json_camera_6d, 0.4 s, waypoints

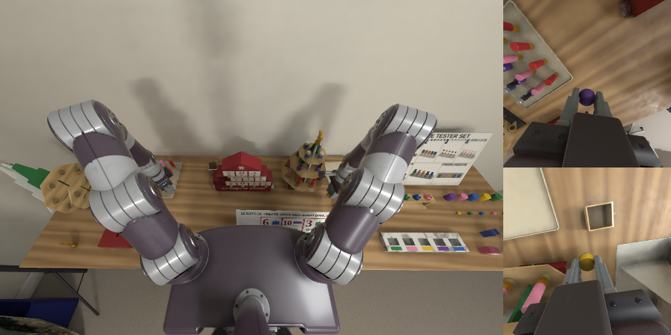R 383 121 803, 0 63 78, 5 78 -63, 28. L -381 96 778, 1 55 84, 71 59 -39, 30. Base. Head 0 57. Camera 856, 0 -54 -84
{"right": {"position": [0.383, 0.121, 0.803], "rotation": [0.999, -0.039, 0.027, 0.048, 0.777, -0.628], "gripper": 0.028}, "left": {"position": [-0.381, 0.096, 0.778], "rotation": [0.705, -0.595, 0.386, 0.709, 0.587, -0.391], "gripper": 0.030}, "base": [0.000, 0.000, 0.000], "head": [-0.001, 0.994]}

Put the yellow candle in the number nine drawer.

{"right": {"position": [0.454, 0.166, 0.799], "rotation": [0.999, -0.036, 0.024, 0.043, 0.778, -0.627], "gripper": 0.018}, "left": {"position": [-0.381, 0.097, 0.778], "rotation": [0.705, -0.595, 0.385, 0.709, 0.587, -0.391], "gripper": 0.000}, "base": [0.000, 0.000, 0.000], "head": [-0.001, 0.994]}
